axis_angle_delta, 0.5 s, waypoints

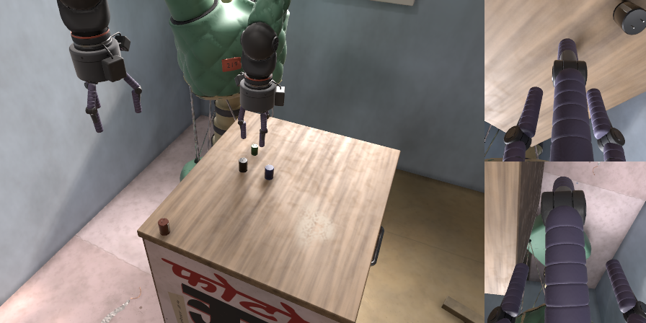R 576 -423 209, 0 0 -100, 0 -100 0, 90. L 541 -98 60, 0 0 -100, 56 -83 0, 51. Camera 1265 -388 619, -73 25 -64, 33 94 0

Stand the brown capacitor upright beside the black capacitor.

right position: 8.9 3.4 -9.0; rotation: -0.30 -0.95 -0.02 2.3; gripper: 5.1
left position: -1.5 8.4 7.5; rotation: 0.68 -0.29 0.67 0.6
